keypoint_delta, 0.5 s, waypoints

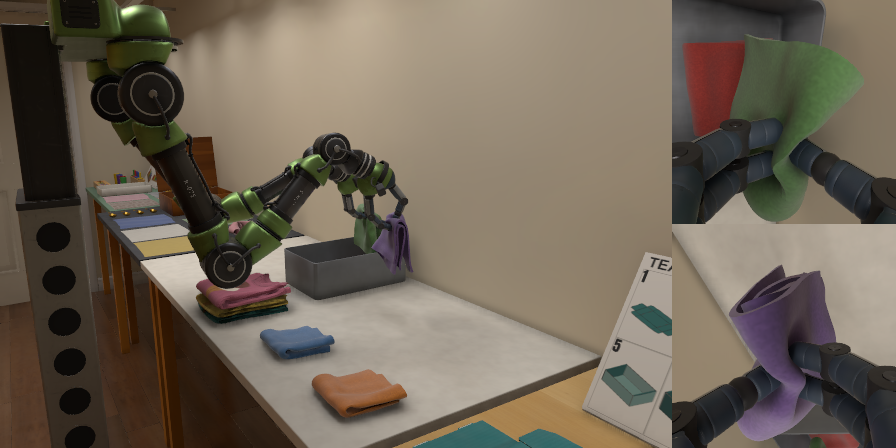R 126 281 1322, 33 93 18, -93 35 -11, 3, tips 0 -9 141, 12 11 144, -12 12 145. L 79 326 1676, 36 89 27, 77 -45 46, 2, tips 0 10 142, 12 -9 144, -12 -10 143. Base. Camera 538, -1 21 98, 100 3 0

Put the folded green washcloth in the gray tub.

R500500500496501500504498501t500522487i500480491m500479490 L532603517534470518545473525t500476486i500519491m500518492 B500500500
